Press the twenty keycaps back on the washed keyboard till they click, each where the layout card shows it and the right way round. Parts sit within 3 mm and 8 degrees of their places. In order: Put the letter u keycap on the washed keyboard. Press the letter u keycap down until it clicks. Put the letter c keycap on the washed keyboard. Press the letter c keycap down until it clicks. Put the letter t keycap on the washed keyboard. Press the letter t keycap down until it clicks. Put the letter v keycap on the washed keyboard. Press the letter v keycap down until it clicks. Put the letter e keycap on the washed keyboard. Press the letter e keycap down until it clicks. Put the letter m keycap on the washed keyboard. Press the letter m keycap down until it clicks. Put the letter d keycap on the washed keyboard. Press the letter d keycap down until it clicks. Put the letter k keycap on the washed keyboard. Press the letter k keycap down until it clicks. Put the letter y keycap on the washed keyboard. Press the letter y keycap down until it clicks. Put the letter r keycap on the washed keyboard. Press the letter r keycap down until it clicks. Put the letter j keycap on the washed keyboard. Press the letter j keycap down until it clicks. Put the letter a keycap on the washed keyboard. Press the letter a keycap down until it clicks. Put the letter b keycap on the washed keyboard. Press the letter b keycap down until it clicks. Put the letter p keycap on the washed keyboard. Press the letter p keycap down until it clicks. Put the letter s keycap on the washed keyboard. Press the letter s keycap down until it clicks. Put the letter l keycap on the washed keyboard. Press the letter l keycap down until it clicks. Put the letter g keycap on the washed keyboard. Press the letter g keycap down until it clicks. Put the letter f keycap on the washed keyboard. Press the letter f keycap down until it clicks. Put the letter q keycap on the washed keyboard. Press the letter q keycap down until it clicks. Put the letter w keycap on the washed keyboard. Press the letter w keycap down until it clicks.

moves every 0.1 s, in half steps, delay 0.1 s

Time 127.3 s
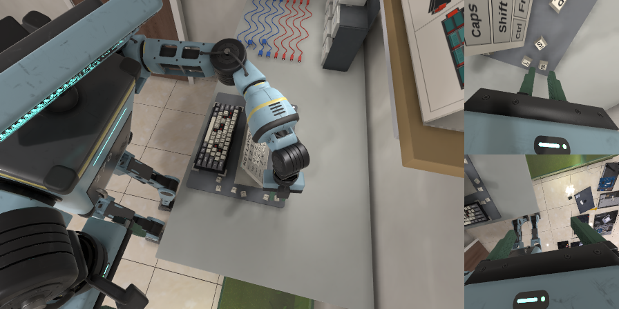C562 R451613254501600500476501403110e383558216 L532688308499599486600500492026e496616380

L500516497
L500510500
L500506500500500500483
hold
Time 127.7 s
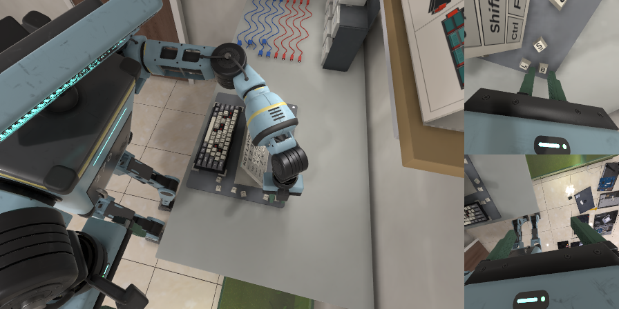C562 R451613254501600500476501403110e383558216 L532691307499599486600500492026e496617380

hold
hold
L500498500
L499490501
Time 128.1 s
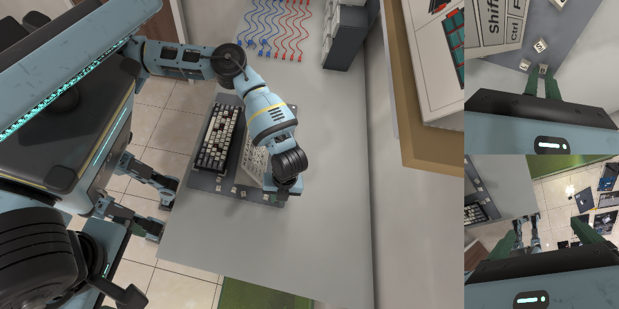C562 R451613254501600500476501403110e383558216 L532691307499599486600500492015e496617380

L500478503500502500500
L499462507500508500500
L496444513500516500500e501462514
L488418525500528500500e500448530
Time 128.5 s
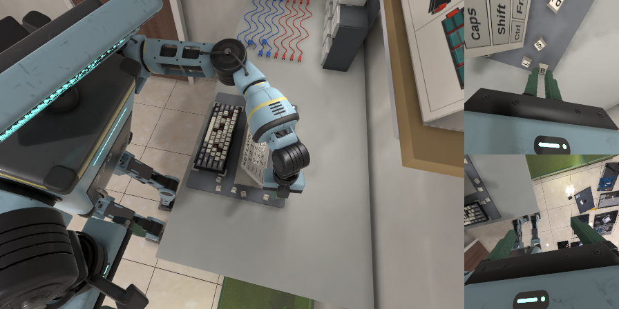C562 R451613254501600500476501403110e383558216 L532684309498599486599500486015e496613382

L478400539501540501500
L464400551501548501500
L453410563501550501500
L444422573500552500500
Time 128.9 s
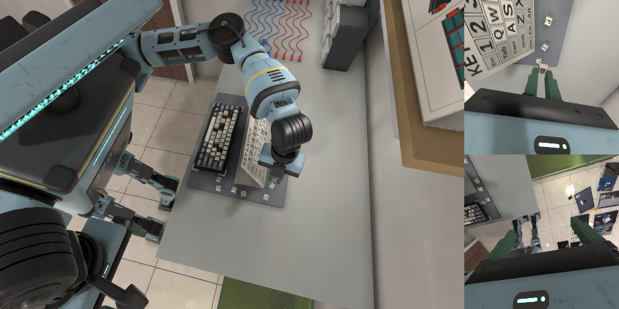C562 R451613254501600500476501403110e383558216 L525663319494599488589500455015e495602395

L437436581501554501500e483462590
L430452585501552501500
L426466587501552501500
L425484591501552501500
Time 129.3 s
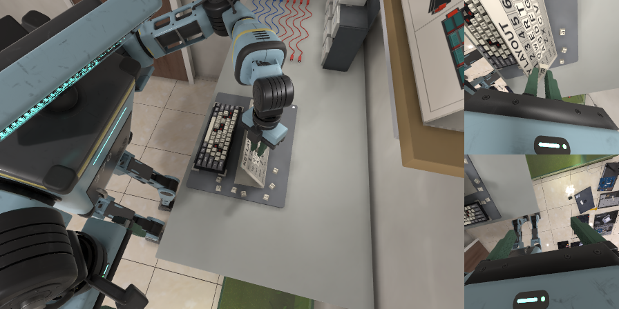C562 R451613254501600500476501403110e383558216 L510652337490599490565499424015e491596415

L424498593501552501500
L422512591501550501500e469514585
L422526591501552501500e463516585
L426542587501552501500
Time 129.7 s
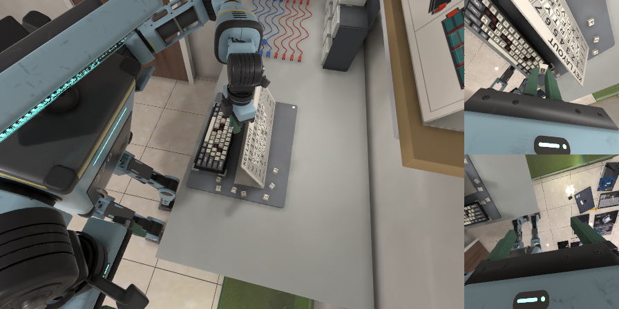C562 R451613254501600500476501403110e383558216 L494653356488599495533499405015e484598434

L430556583501552501500
L440572569501550501500
L449580559501546501500
L465576541501538501500
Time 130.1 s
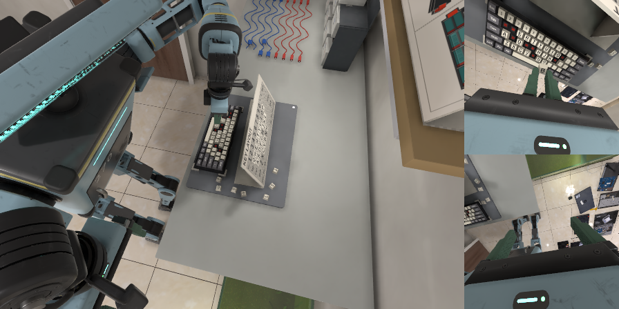C562 R451613254501600500476501403110e383558216 L480668372486599500496500400015e477608448

L480562525501530501500
L489548512500520500500e499512501
L496534504501512499500e503508500
L499520501501508499500e504504496
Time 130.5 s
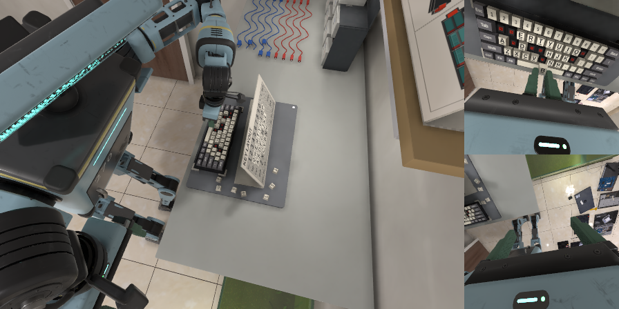C562 R451613254501600500476501403110e383558216 L478678375487599503480500402015e477612449

L499512501e501504499
Le499502504
L500504500
hold
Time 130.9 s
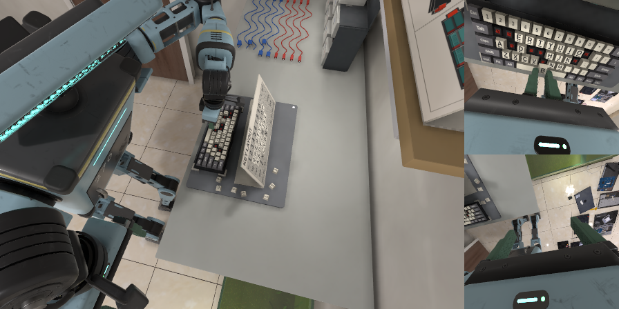C562 R451613254501600500476501403110e383559216 L477680376487599503478500402015e477613449

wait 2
L500500500
hold
L500506500
L500514500499500501500
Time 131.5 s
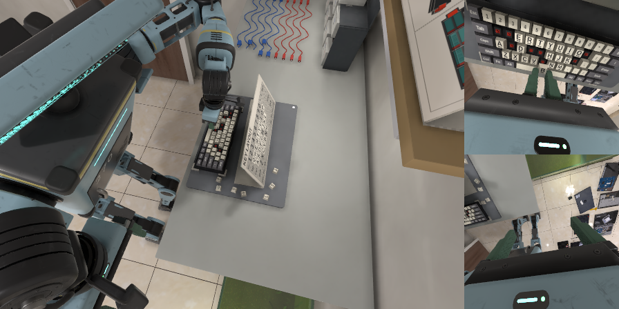C562 R451613254501600500476501403110e383559216 L477680375487599503478500402015e477613449

L500518500
L501518501
L501516501
L500512500
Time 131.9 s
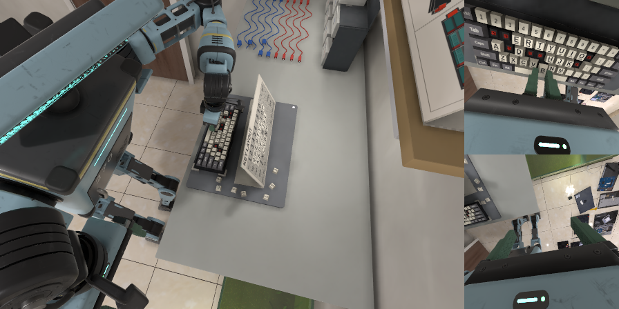C562 R451613254501600500476501403110e383559216 L478684376486599503478500402015e477615449

L500506500
L500502500500500500510
L500502500500500500506
L500500500
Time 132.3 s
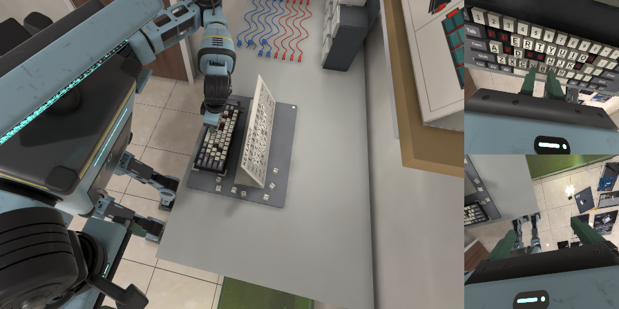C562 R451613254501600500476501403110e383559216 L477685376486599503478500402024e477615449

L500494500
L500488500
L500490500
hold
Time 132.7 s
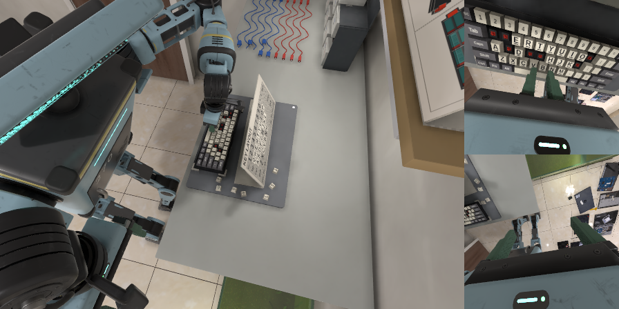C562 R451613254501600500476501403110e383559216 L477684376486599503478500402021e477615449

hold
L500500500
L500500500500500500479
hold
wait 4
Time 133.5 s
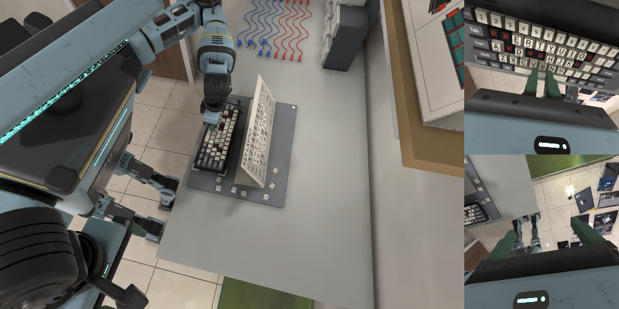C562 R451613254501600500476501403110e383559216 L477683376486599503478500402001e477615449

hold
L500506500
L500514500
L500516500
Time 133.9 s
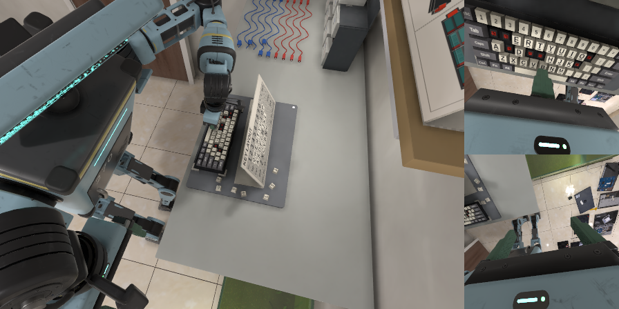C562 R451613254501600500476501403110e383559216 L477684376486599503478500402000e477615449

L500516500
L500518500
L500520500
L500520500
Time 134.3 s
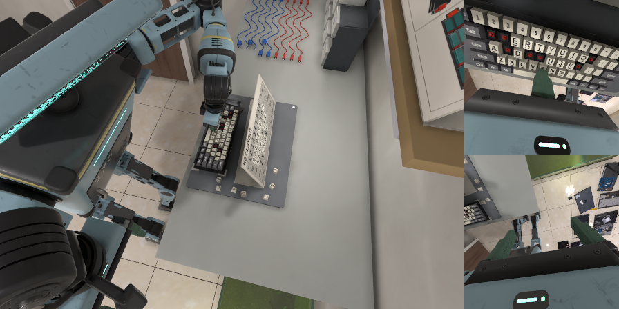C562 R451613254501600500476501403110e383559216 L477685376487599503478500402000e477616449

hold
hold
L500506500
L500488500500500500500
L501464499500502500500e497480500
